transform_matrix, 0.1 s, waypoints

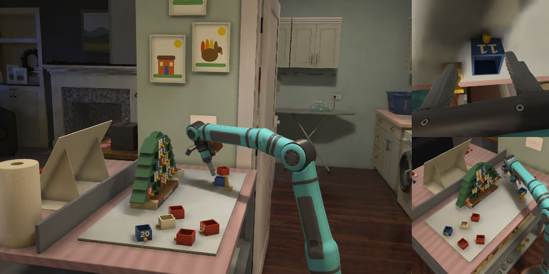R 658 -277 84, -35 -13 -93, 34 -94 0, 64. Base. Camera 71 1576 638, 31 -93 -19, -95 -32 2
matrix: 0.872 0.342 -0.350 0.658 0.316 -0.940 -0.131 -0.277 -0.374 0.004 -0.927 0.084; gripper: 0.064
base: 0.000 0.000 0.000

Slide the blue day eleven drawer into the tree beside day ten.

matrix: 0.932 0.101 -0.347 0.653 0.095 -0.995 -0.035 -0.293 -0.349 -0.001 -0.937 0.075
